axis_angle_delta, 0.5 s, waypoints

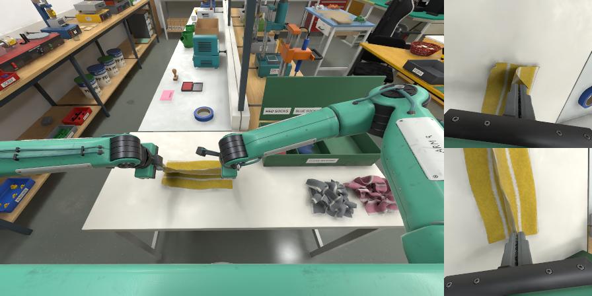R 507 -13 91, 38 8 -92, 92 0 38, 2. L 505 238 94, 39 -8 -92, 92 1 39, 2. Base. Head 0 49. Camera 133 2 629, 66 0 -75, 0 -100 0

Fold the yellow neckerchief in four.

right position: -2.4 0.0 -3.0; rotation: -0.19 -0.98 -0.11 3.9; gripper: 0.5
left position: -2.4 0.0 -3.0; rotation: 0.22 -0.97 0.14 4.5; gripper: 0.0
base: 0.0 0.0 0.0
